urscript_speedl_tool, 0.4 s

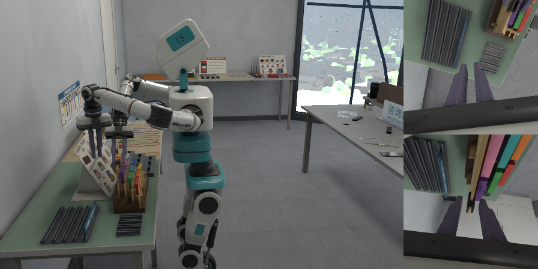R -385 637 1575, 4 78 -62, 100 0 7, 34. L -433 542 1412, -1 100 1, 86 1 50, 14. Base. Camera 864, 0 31 95, 100 0 0

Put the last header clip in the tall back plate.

speedl(in_tool([-0.013, -0.013, -0.146, -0.02, 0.09, 0.00]), a=5) # right
rq_move(188) # right
speedl(in_tool([0.000, 0.000, 0.000, 0.00, 0.00, 0.00]), a=5) # left
rq_move(228) # left
set_base([0.000, 0.000, 0.000])
